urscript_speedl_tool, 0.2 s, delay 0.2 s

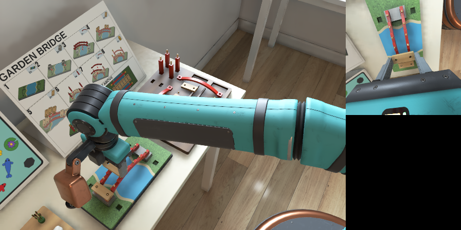R -158 674 367, -1 100 0, 83 1 -56, 58. Camera 786, -1 79 62, 100 1 0

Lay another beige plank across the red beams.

speedl(in_tool([-0.009, -0.002, 0.032, 0.00, 0.00, 0.00]), a=5)
rq_move(149)
